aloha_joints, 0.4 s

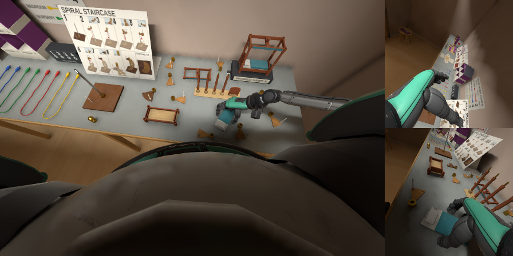R joints 23 72 -64 108 95 -28 -31, 319 -216 28, -18 17 -97, 67 74 0, 70, tips 15 5 125, 23 89 126, 6 90 125, -10 40 65, -21 39 59. L joints 19 123 22 115 84 -89 153, 410 406 686, 89 0 -46, 13 -95 27, 96, tips 15 12 123, 21 -106 124, 4 -106 125, -13 -107 122, -28 -104 102. Torso joints 419. Base. Head -8 68. Camera 59 -8 602, 37 -5 -93, -14 -99 0
[0.334, 2.154, 0.381, 2.004, 1.463, -1.552, 2.676, 1.00, 0.015, 0.012, 0.123, 0.021, -0.106, 0.124, 0.004, -0.106, 0.125, -0.013, -0.107, 0.122, -0.028, -0.104, 0.102, 0.402, 1.263, -1.122, 1.878, 1.659, -0.485, -0.548, 0.73, 0.015, 0.005, 0.125, 0.023, 0.089, 0.126, 0.006, 0.090, 0.125, -0.010, 0.040, 0.065, -0.021, 0.039, 0.059, 0.419, 0.000, 0.000, 0.000, -0.142, 1.185]

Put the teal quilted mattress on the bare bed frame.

[0.334, 2.154, 0.381, 2.003, 1.463, -1.552, 2.676, 1.00, 0.015, 0.012, 0.123, 0.021, -0.106, 0.124, 0.004, -0.106, 0.125, -0.013, -0.107, 0.122, -0.028, -0.104, 0.102, 0.397, 1.249, -1.123, 1.861, 1.663, -0.482, -0.561, 0.75, 0.015, 0.003, 0.125, 0.023, 0.090, 0.126, 0.006, 0.090, 0.125, -0.010, 0.040, 0.066, -0.021, 0.040, 0.059, 0.419, 0.000, 0.000, 0.000, -0.142, 1.185]
